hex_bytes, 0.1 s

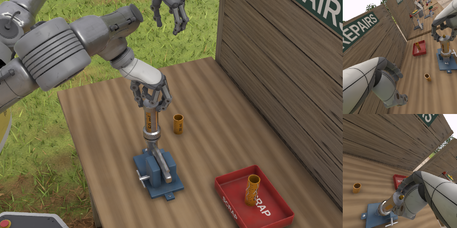R -55 796 969, 0 100 0, 97 0 -23, 33, tips 15 26 134, 26 75 135, 7 75 135, -11 46 60. L -10 725 1256, 0 100 0, -84 0 54, 48, tips 13 -19 134, 25 -83 136, 7 -83 135, -11 -43 71. Base. Camera 1036, 0 65 76, 100 0 0

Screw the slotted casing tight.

8018048017FF7FDA86D3780080080080080080080080080080080080080080080080080080089E800800800800800800800800800800800800800800800
